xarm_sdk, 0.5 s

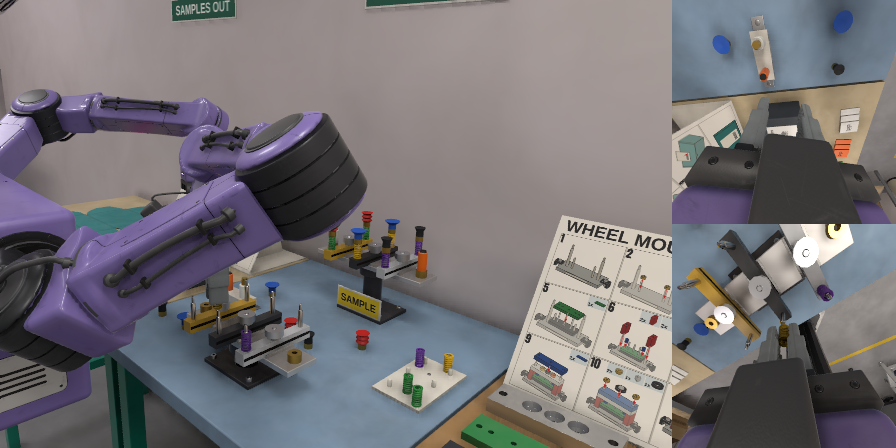R 334 -130 150, 0 0 -100, -37 -93 0, 14. L 493 147 171, 0 -1 -100, -96 27 0, 38. Base. Camera -80 -779 477, 69 67 -27, 70 -71 4
right.set_servo_cartesian([333.7, -129.5, 149.6, -179.9, -0.2, -21.8])
right.set_gripper_position(127)
left.set_servo_cartesian([492.6, 146.6, 171.5, -179.9, -0.3, -105.5])
left.set_gripper_position(344)
base.move(0.0, 0.0, 0.0)

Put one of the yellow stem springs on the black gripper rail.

right.set_servo_cartesian([335.8, -127.5, 130.6, -179.9, -0.2, -21.8])
right.set_gripper_position(0)
left.set_servo_cartesian([492.6, 146.5, 171.5, -179.9, -0.3, -105.5])
base.move(0.2, 0.0, 0.0)
